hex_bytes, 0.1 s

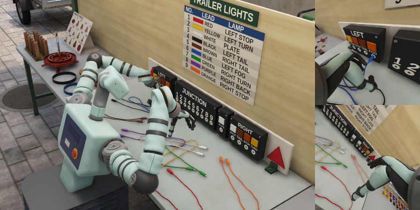R 91 776 1153, 0 100 0, 84 0 54, 81, tips 13 -10 103, 18 89 104, 3 90 105. L 25 1012 1906, 53 85 -6, 7 -11 -99, 22, tips 13 -16 90, 14 -64 92, 5 -36 62. Base. Camera 1918, 0 50 87, 100 0 0

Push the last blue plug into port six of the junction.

8008008008008008000008008008008008008008008008007E688E7FB7957D58DDB94800800800800800800800800800800800800
